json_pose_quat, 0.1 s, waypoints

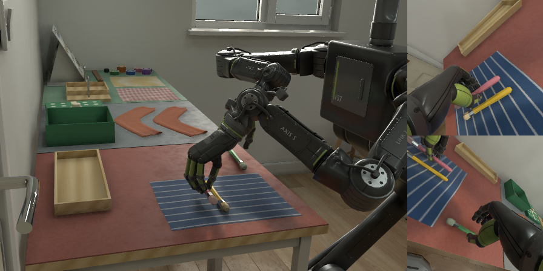R 391 -90 54, 0 -1 -100, 99 -11 0, 35, tips 15 22 125, 21 72 125, 4 72 125, -12 72 122, -27 75 109. L 562 118 39, 0 0 -100, -100 6 0, 9, tips 15 -34 124, 21 -58 126, 4 -58 125, -13 -56 121, -27 -54 109. Base. Camera 874 1030 476, -31 -90 -31, -95 31 4
{"right": {"position": [0.391, -0.090, 0.054], "rotation": [0.003, 0.745, 0.668, -0.001], "gripper": 0.035, "thumb": [0.015, 0.022, 0.125], "index": [0.021, 0.072, 0.125], "middle": [0.004, 0.072, 0.125], "ring": [-0.012, 0.072, 0.122], "little": [-0.027, 0.075, 0.109]}, "left": {"position": [0.562, 0.118, 0.039], "rotation": [0.001, 0.684, -0.729, 0.000], "gripper": 0.009, "thumb": [0.015, -0.034, 0.124], "index": [0.021, -0.058, 0.126], "middle": [0.004, -0.058, 0.125], "ring": [-0.013, -0.056, 0.121], "little": [-0.027, -0.054, 0.109]}, "base": [0.000, 0.000, 0.000]}

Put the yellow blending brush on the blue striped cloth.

{"right": {"position": [0.385, -0.101, 0.049], "rotation": [0.006, 0.742, 0.671, -0.008], "gripper": 0.036, "ring": [-0.012, 0.071, 0.122]}, "left": {"position": [0.561, 0.113, 0.027], "rotation": [0.004, 0.676, -0.737, 0.005], "gripper": 0.000, "thumb": [0.016, -0.048, 0.119], "index": [0.020, -0.049, 0.123], "middle": [0.004, -0.055, 0.124], "ring": [-0.012, -0.055, 0.122], "little": [-0.027, -0.054, 0.110]}, "base": [0.000, -0.001, 0.000]}
